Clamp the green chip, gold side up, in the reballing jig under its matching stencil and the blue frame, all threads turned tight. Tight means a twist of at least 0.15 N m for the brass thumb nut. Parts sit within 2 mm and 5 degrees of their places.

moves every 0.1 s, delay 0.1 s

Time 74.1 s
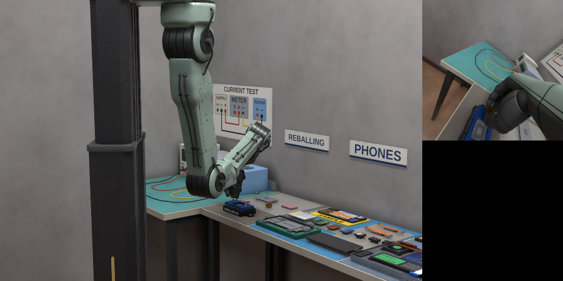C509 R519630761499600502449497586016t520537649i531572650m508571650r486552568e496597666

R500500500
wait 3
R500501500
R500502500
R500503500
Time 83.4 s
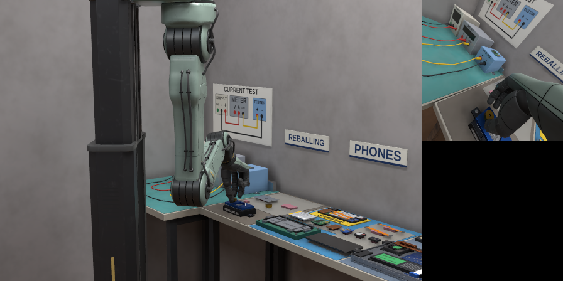C509 R519633764505600508549490586034t514527649i530580650m508580650r486548579e486599649

R504500516t507505500
R510500512t504508499
R514500507t501510499
R516500500t497509498
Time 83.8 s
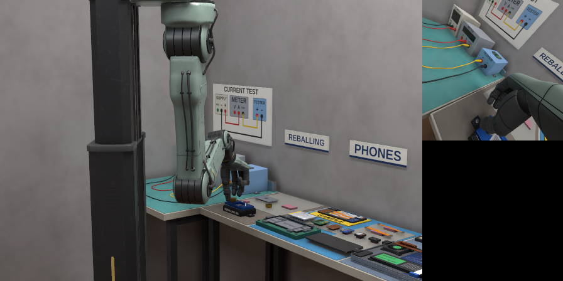C509 R520633770504600508550491586033t526528650i530580650m508580650r486548579e487598655

R516500493t493507498
R512500487t491503499
R506500483t490497500
R498501483t492493501
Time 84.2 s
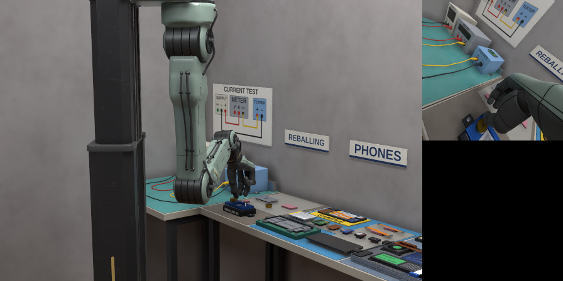C509 R525632767505599509550490586018t524543646i530580650m508580650r486548579e487598654

R490502485t492488503
R484503488t495485503
R480503491t499482504
R484503503t503484503
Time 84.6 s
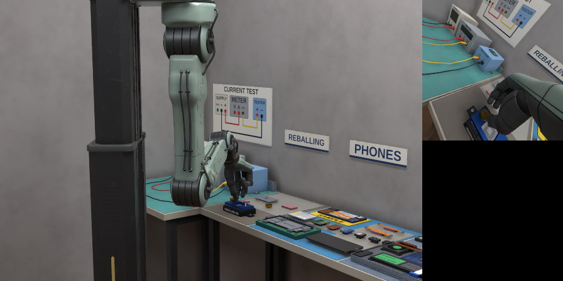C509 R521632762505599509550490586024t513537647i530580650m508580650r486548579e486599648

R493501516t504495501
R501500519t504503500
R505500516t503505500
R510500512t503511499
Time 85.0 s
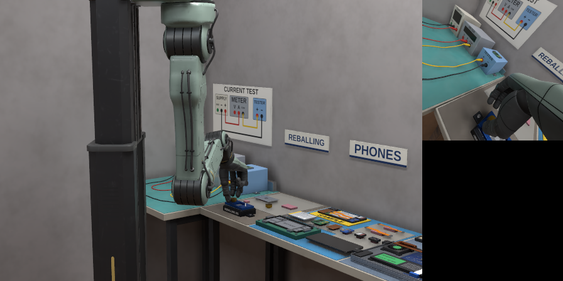C509 R518633767505600508550491586039t518522650i530580650m508580650r486548579e486599652

R515500507t500512498
R518500501t497515498
R518500496t493519497
R515500490t491521497
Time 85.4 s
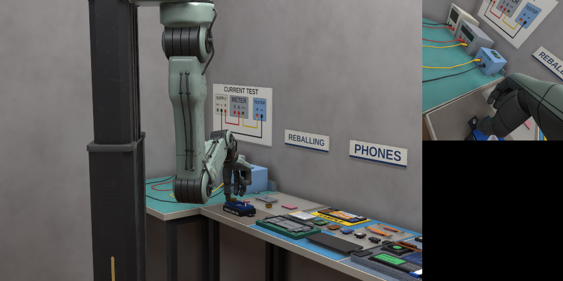C509 R522633769504600508550491586041t531520650i530580650m508580650r486548579e487598656

R512500485t488523496
R507500484t483523496
R502499486t478519496
R498499490t475515496
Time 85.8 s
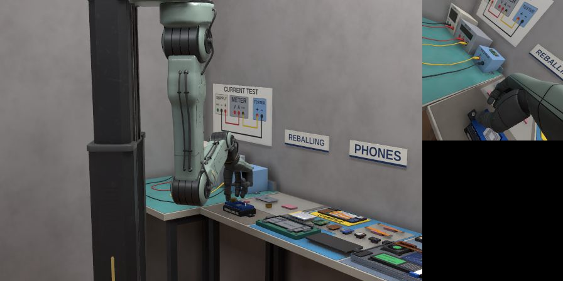C509 R522633765504600509550490586026t540535648i530580650m508580650r486548579e486599651

R495500494t473510497
R496503493t474505497
R498502491t473501498
Rt472497498
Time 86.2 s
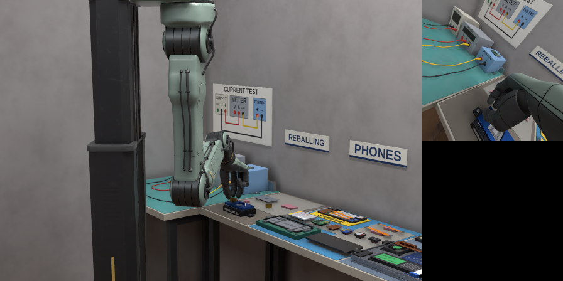C509 R518633763504599509550490586014t529547645i530580650m508580650r486548579e485599648

R505500493t472493499
Rt481494499
Rt506491503
R499500501t516493504
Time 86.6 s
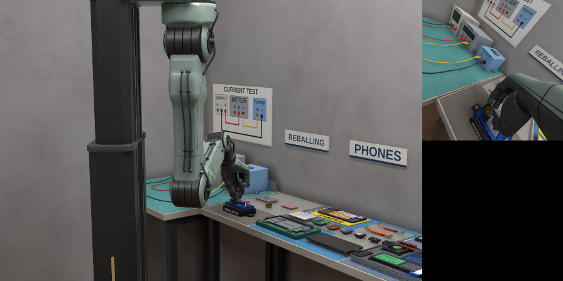C509 R519633761505600509550490586022t500539644i530580650m508580650r486548579e485599646

R498499500t517495503
hold
Rt504499501
R501499500
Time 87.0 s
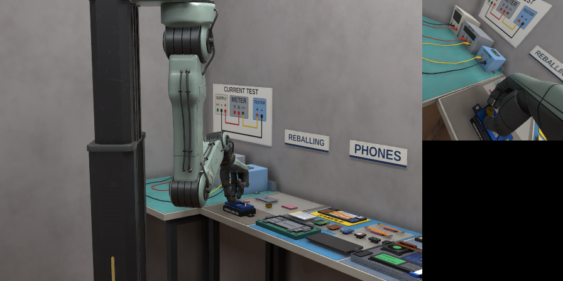C509 R519633761505600509550490586028t519533648i530580650m508580650r486548579e485599646

R501494500
R501488500500499500500t500499500i500501500m500501500
R508491500503493499500
R516499502505486498500
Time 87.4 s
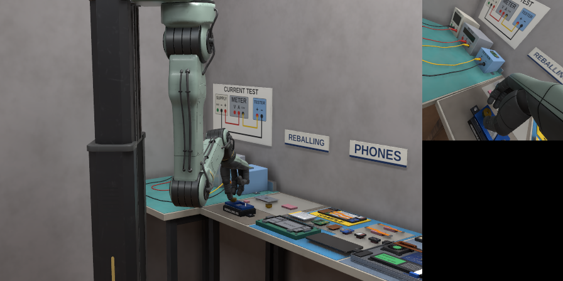C509 R519629761505599509547489587029t519532649i530580650m508581650r486548579e485599647

R522504502504483497500
R526504503503483496500
R528504505502483496500
R530505505500482496500
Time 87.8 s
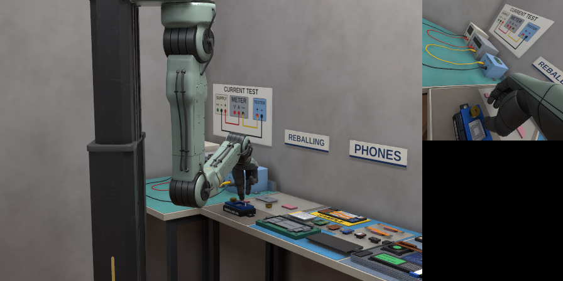C509 R530631763506598516523483596030t519532649i530581650m508581650r486548579e485599648

R531506505498482497500
R530506505496483498500
R528506505494483500500
R526506505493484501500
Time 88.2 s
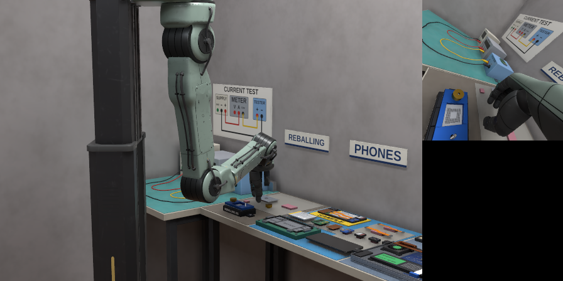C509 R543633765505599514496486599030t519532649i530581650m508581650r486548579e493598659

R521506505493486502500
R515505504493488503500
R509503502494492503500
R504501500
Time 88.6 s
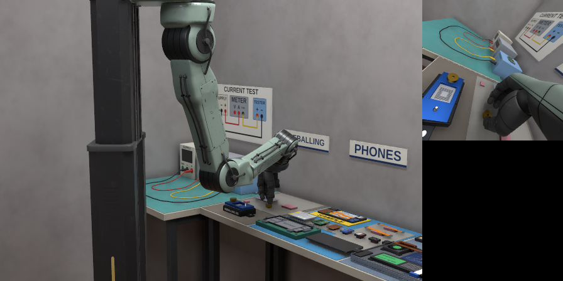C509 R551636767500600504475496597030t519532649i530581650m508581650r486548579e506594672

R501500500499499500500
hold
R500500500
hold
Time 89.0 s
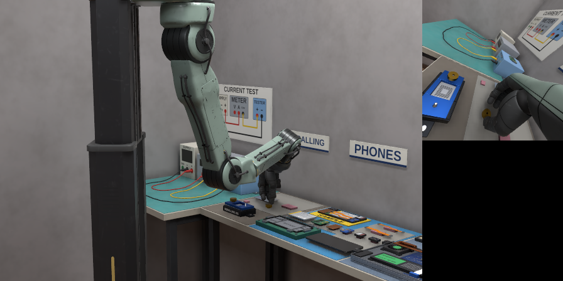C509 R552636767499600502473497596030t519532649i530581650m508581650r486548579e509593674

hold
hold
R500504499
R501509499
R501510500
